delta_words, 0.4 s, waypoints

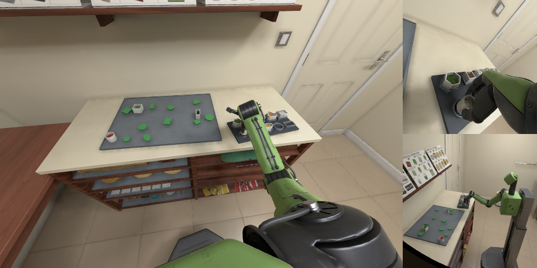R 237 524 510, 1 100 0, 61 0 79, 27, tips 15 24 124, 24 67 126, 6 67 125, -10 43 56. Base. Head -18 48. Camera 592, 0 74 67, 100 0 0

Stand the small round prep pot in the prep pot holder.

R down 20 away 1 ccw 1 close 15t501519495i498490497m500490497r500500500 B500500500 E501500
